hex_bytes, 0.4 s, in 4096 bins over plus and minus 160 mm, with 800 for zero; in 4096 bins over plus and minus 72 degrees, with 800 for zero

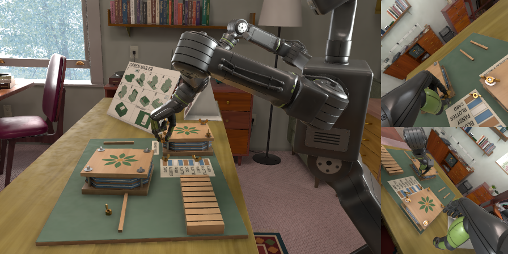R 99 238 1380, 0 100 0, -92 0 -40, 65, tips 15 7 124, 21 87 125, 4 87 125, -13 87 121, -27 90 109. L -82 388 1084, 1 100 0, 100 -1 5, 2, tips 15 -35 124, 16 -60 125, 7 -44 67, -10 -40 60, -21 -40 54. Base. Camera 508, 1 31 95, 100 -2 0

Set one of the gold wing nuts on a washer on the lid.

8018058008008008005128008008008008008008008008008008008008008008006965517CD800800800FF08008008008008008008017FE7DD8017F37ED7FB7ED7DD800800800
